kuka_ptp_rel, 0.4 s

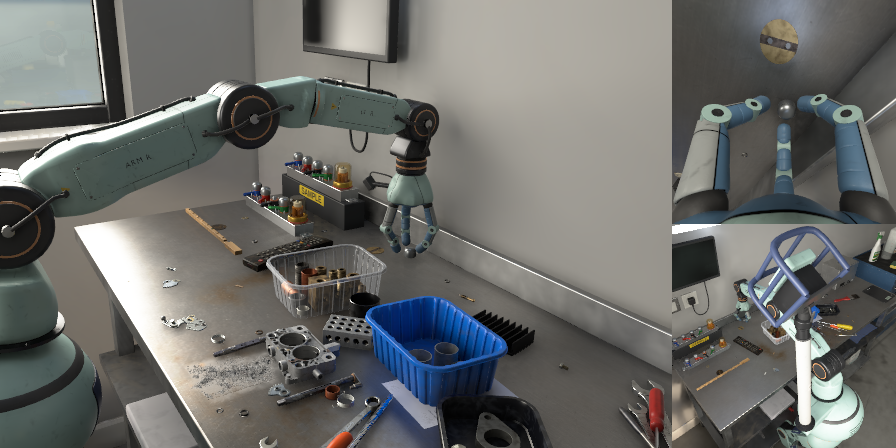R joints 2 56 37 0 77 -1, 670 -22 28, 1 0 -100, 100 -2 1, 36, tips 0 -26 146, 22 13 147, -22 13 147. Torso joints 237. Base. Camera -73 -946 488, 50 80 -34, 85 -52 1

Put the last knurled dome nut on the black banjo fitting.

PTP_REL {A1 0.00, A2 0.85, A3 0.14, A4 0.00, A5 -0.98, A6 0.00}
